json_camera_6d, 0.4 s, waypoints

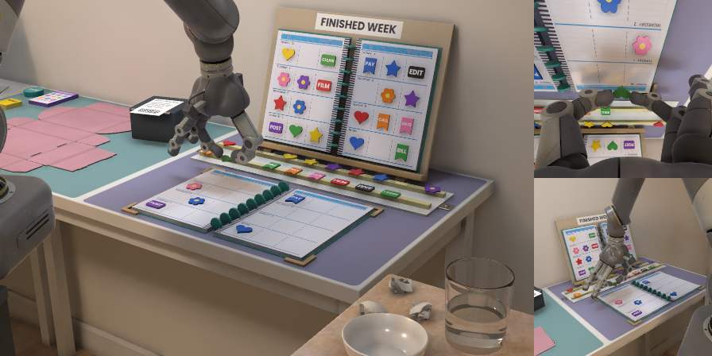R -78 -41 1577, 8 87 49, -81 -24 54, 24, tips 0 -27 158, 30 111 167, 0 21 160, -30 111 167. Base. Camera 589, -2 -93 -36
{"arm": {"position": [-0.078, -0.041, 1.577], "rotation": [-0.584, 0.439, -0.683, -0.808, -0.236, 0.540], "gripper": 0.024, "thumb": [0.000, -0.027, 0.158], "index": [0.030, 0.111, 0.167], "middle": [0.000, 0.021, 0.160], "ring": [-0.030, 0.111, 0.167]}, "base": [0.000, 0.000, 0.000]}

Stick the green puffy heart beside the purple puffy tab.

{"arm": {"position": [-0.136, -0.002, 1.485], "rotation": [-0.588, 0.434, -0.682, -0.807, -0.258, 0.531], "gripper": 0.009, "thumb": [0.000, -0.024, 0.157], "index": [0.030, 0.112, 0.167], "middle": [0.000, 0.018, 0.159], "ring": [-0.030, 0.111, 0.168]}, "base": [0.000, 0.000, 0.000]}
